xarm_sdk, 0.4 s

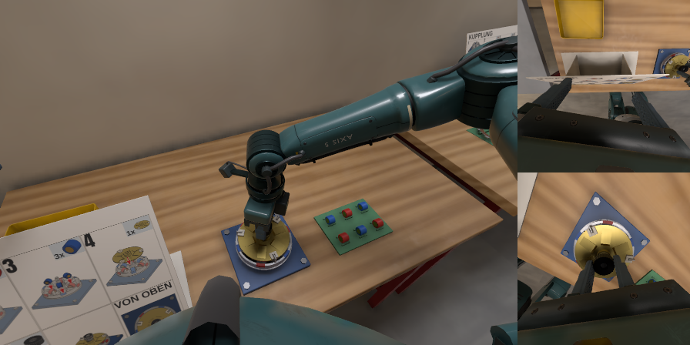R 397 -62 105, 0 0 -100, 91 -42 0, 35. L 340 322 382, 0 -1 -100, 2 -100 1, 110. Base. Head -8 45. Camera 110 -11 566, 70 -10 -71, -14 -99 0
right.set_servo_cartesian([397.0, -61.8, 105.4, 179.9, 0.0, 65.1])
right.set_gripper_position(268)
left.set_servo_cartesian([340.3, 321.7, 382.0, 179.3, 0.0, 0.9])
left.set_gripper_position(850)
base.move(0.0, 0.0, 0.0)
head.move(-7.8, 45.2)

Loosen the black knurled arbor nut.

right.set_servo_cartesian([397.1, -61.9, 104.4, 179.9, -0.1, 65.8])
right.set_gripper_position(346)
left.set_servo_cartesian([340.2, 321.7, 382.4, 179.3, 0.0, 0.9])
base.move(0.0, -0.2, 0.0)
